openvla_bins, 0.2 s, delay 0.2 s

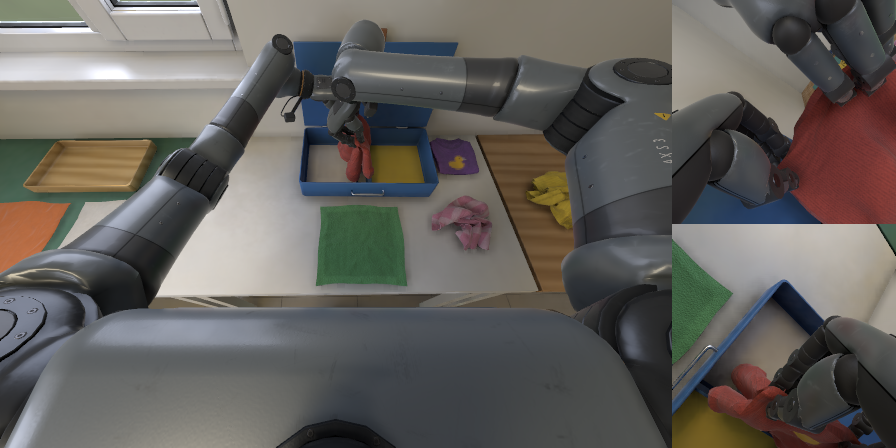R 52 -224 603, 50 24 83, -87 16 47, 2, tips 16 33 125, 24 52 125, 6 52 126, -13 49 122. L 45 -330 659, 52 14 84, -85 12 51, 1, tips 16 -39 123, 25 -58 124, 6 -54 127, -13 -48 121. Base. Head 0 63. Camera 626, 0 -45 -89

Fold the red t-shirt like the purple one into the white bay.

134 123 114 128 120 130 0 128 128 128 128 128 128 128 128 128 128 128 128 133 122 113 136 125 123 0 128 128 128 128 128 128 128 128 128 128 128 128 128 128 128 128 128
